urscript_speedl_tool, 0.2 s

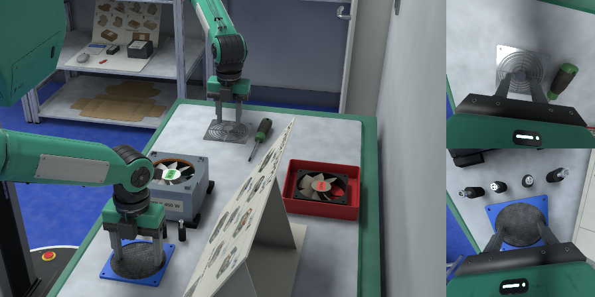R -173 769 865, 0 100 0, 98 0 -22, 73. L 13 748 1399, 0 100 0, 98 0 -22, 42. Base. Camera 795, 0 52 86, 100 0 0

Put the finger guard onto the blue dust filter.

speedl(in_tool([0.000, 0.002, -0.130, 0.00, 0.00, 0.00]), a=5) # right
rq_move(77) # right
speedl(in_tool([0.000, 0.000, 0.000, 0.00, 0.00, 0.00]), a=5) # left
rq_move(158) # left
set_base([0.000, 0.000, 0.00])
